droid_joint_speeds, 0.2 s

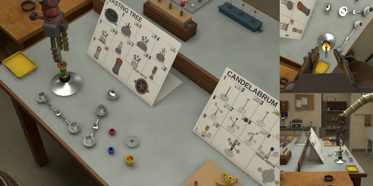R joints 8 15 28 86 0 51 40, 616 -82 201, 0 1 -100, -75 -66 0, 56. Torso joints 244. Camera 201 -1184 1382, 37 50 -78, 81 -58 1

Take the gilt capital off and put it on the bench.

[0.00, 0.16, 0.14, 0.01, 0.00, -0.31, -0.01, 0.58, 0.000]
